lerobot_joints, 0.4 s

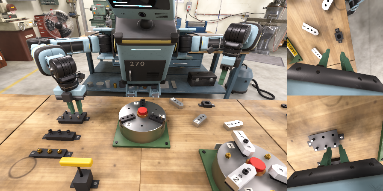R joints 125 61 -95 107 93 -90 50, 489 -326 65, 0 0 -100, 6 100 0, 24. L joints 132 71 -82 120 -76 105 -73, 410 344 171, 0 0 -100, -83 56 0, 34. Torso joints 376. Base. Camera 1016 -58 480, -84 5 -54, 5 100 2
{"right_j1.pos": 125.5, "right_j2.pos": 60.9, "right_j3.pos": -95.1, "right_j4.pos": 107.5, "right_j5.pos": 93.3, "right_j6.pos": -89.5, "right_j7.pos": 50.0, "right_grip.pos": 21, "left_j1.pos": 132.1, "left_j2.pos": 70.8, "left_j3.pos": -82.0, "left_j4.pos": 119.7, "left_j5.pos": -75.8, "left_j6.pos": 105.0, "left_j7.pos": -72.7, "left_grip.pos": 31, "t1.pos": 376.4, "forward.pos": 0.0, "left.pos": 0.0, "turn_left.pos": 0.0}

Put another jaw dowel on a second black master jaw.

{"right_j1.pos": 124.9, "right_j2.pos": 60.8, "right_j3.pos": -95.4, "right_j4.pos": 107.4, "right_j5.pos": 92.7, "right_j6.pos": -89.0, "right_j7.pos": 50.0, "right_grip.pos": 21, "left_j1.pos": 132.0, "left_j2.pos": 70.8, "left_j3.pos": -82.1, "left_j4.pos": 119.7, "left_j5.pos": -75.9, "left_j6.pos": 104.9, "left_j7.pos": -72.7, "left_grip.pos": 31, "t1.pos": 377.2, "forward.pos": -0.1, "left.pos": 0.2, "turn_left.pos": 0.0}
